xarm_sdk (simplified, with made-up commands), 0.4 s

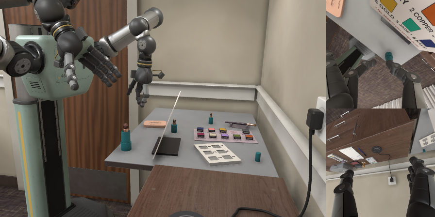R 561 -341 333, 64 -1 -77, 0 100 -1, 126, tips 0 -75 145, 23 74 147, 0 74 147, -23 74 147. L 456 49 186, -11 -4 -99, 79 -61 -6, 22, tips 0 22 144, 23 -103 129, 0 -17 146, -23 -101 130. Base. Camera 1049 -885 440, -45 86 -25, 89 46 1
right.set_servo_cartesian([560.5, -341.2, 333.0, -179.5, 39.7, -179.8])
right.set_gripper_position(850)
right.move_thumb(0.0, -75.3, 145.1)
right.move_index(23.0, 73.6, 146.7)
right.move_middle(0.0, 73.6, 146.7)
right.move_ring(-23.0, 73.6, 146.7)
left.set_servo_cartesian([455.5, 48.7, 186.0, -176.3, 5.4, 52.7])
left.set_gripper_position(145)
left.move_thumb(0.0, 22.1, 144.3)
left.move_index(23.0, -102.5, 129.3)
left.move_middle(0.0, -17.2, 145.7)
left.move_ring(-23.0, -101.4, 130.1)
base.move(0.0, 0.0, 0.0)

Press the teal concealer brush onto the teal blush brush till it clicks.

right.set_servo_cartesian([560.2, -341.9, 332.9, -179.6, 39.7, -179.9])
left.set_servo_cartesian([469.6, 138.5, 228.6, -175.9, 10.8, 64.9])
left.set_gripper_position(181)
left.move_thumb(0.0, 23.7, 145.0)
left.move_index(23.0, -103.6, 128.1)
left.move_middle(0.0, -21.6, 146.5)
left.move_ring(-23.0, -102.2, 129.3)
